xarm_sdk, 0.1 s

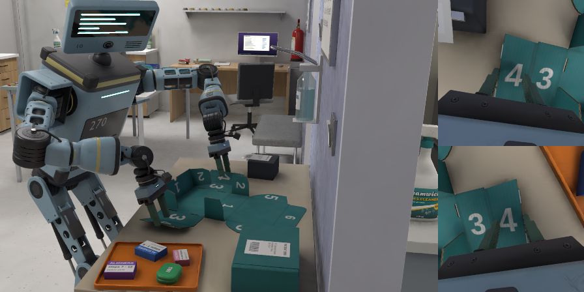R 529 -282 37, 31 8 -95, 5 -100 -6, 48. L 521 215 35, 29 -7 -95, -2 -100 7, 48. Base. Camera 1273 -1457 672, -41 87 -28, 91 43 1
right.set_servo_cartesian([528.7, -281.6, 36.6, -176.2, -18.1, 1.9])
right.set_gripper_position(371)
left.set_servo_cartesian([521.0, 215.2, 35.2, 176.0, -17.2, 0.1])
left.set_gripper_position(370)
base.move(0.0, 0.0, 0.0)

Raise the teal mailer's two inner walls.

right.set_servo_cartesian([528.9, -267.0, 49.1, -174.8, -18.2, -0.5])
right.set_gripper_position(358)
left.set_servo_cartesian([522.1, 200.8, 49.1, 174.8, -17.8, 2.5])
left.set_gripper_position(358)
base.move(0.0, 0.1, 0.0)
